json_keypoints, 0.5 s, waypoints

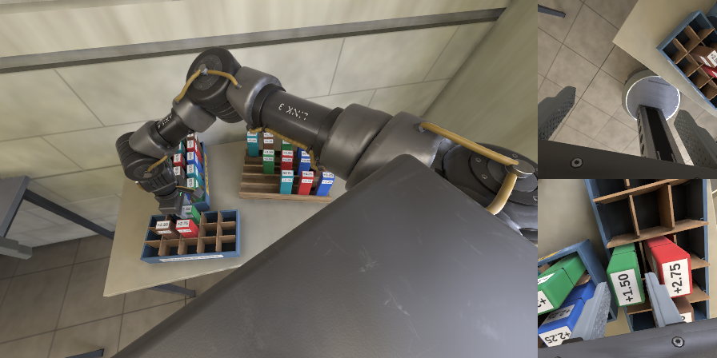R 503 27 985, 1 0 -100, -86 51 0, 39. L 431 330 1237, 0 0 -100, 0 -100 0, 110. Base. Head -35 57. Camera 108 -39 1618, 44 -31 -84, -57 -82 0
{"right": {"points": [502.8, 26.8, 1105.3, 528.9, 11.6, 985.4, 477.9, 42.0, 985.2]}, "left": {"points": [431.0, 330.3, 1357.0, 430.9, 265.3, 1237.0, 430.9, 395.3, 1236.9]}, "base": [0.0, 0.0, 0.000], "head": [-0.605, 1.001]}

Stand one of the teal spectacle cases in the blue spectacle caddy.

{"right": {"points": [535.4, -47.4, 1166.1, 569.5, -68.2, 1046.3, 502.5, -26.5, 1046.0]}, "left": {"points": [430.5, 330.1, 1357.1, 430.5, 265.0, 1237.2, 430.5, 395.0, 1237.1]}}
